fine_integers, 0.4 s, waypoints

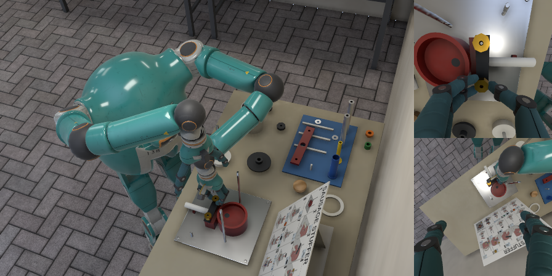R 501 -66 451, 0 0 -100, 0 100 0, 126, tips 0 -75 146, 12 74 147, -12 74 147. L 379 36 82, 4 6 -100, -89 -45 -6, 15, tips 0 16 145, 12 -16 147, -12 -16 147. Base. Camera 1136 -407 1463, -55 33 -77, 60 79 -10
50091,-6598,45090,-5,31399,-47,12610,0,-7489,14558,1151,7364,14674,-1152,7364,14674,37912,3638,8184,-26204,16060,-27,1515,0,1616,14487,1151,-1569,14697,-1152,-1649,14733,0,0,0

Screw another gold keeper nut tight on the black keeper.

50084,-6599,45031,-1,31406,-4,12610,0,-7487,14560,1151,7360,14675,-1152,7360,14675,37903,3669,8184,-15795,26371,449,130,0,714,14092,1152,-698,14392,-1152,-556,14239,-2,7,-2
